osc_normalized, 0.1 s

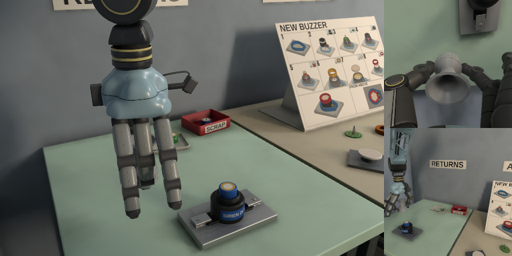R 556 89 100, 1 0 -100, -99 11 -1, 46, tips 0 -36 175, 30 107 170, 0 33 178, -30 109 169. Camera 90 199 374, 84 -37 -39, -41 -91 -2

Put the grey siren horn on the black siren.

[-0.072, -0.124, 0.008, -0.006, 0.000, 0.130, 0.60, 0.000, 0.000, 0.000, 0.000, -0.015, 0.009, 0.000, 0.000, 0.000, 0.000, -0.016, 0.010]
